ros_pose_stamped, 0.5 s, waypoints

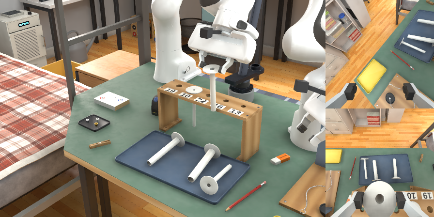R 365 189 1001, 60 9 -80, 16 -99 0, 54. L 401 530 946, 63 -32 -71, -64 -73 -23, 80. Camera 1183 962 1467, -56 -68 -47, -76 65 -3
right_pose: {position: {x: 0.3648, y: 0.1886, z: 1.0010}, orientation: {x: -0.944, y: -0.078, z: -0.319, w: 0.024}}
right_gripper: {position: 0.0542}
left_pose: {position: {x: 0.4010, y: 0.5302, z: 0.9463}, orientation: {x: 0.851, y: -0.364, z: 0.379, w: 0.024}}
left_gripper: {position: 0.0800}

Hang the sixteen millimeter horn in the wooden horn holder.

right_pose: {position: {x: 0.2954, y: 0.1776, z: 1.0184}, orientation: {x: -0.946, y: -0.080, z: -0.313, w: 0.017}}
right_gripper: {position: 0.0448}
left_pose: {position: {x: 0.4011, y: 0.5298, z: 0.9464}, orientation: {x: 0.851, y: -0.363, z: 0.378, w: 0.024}}
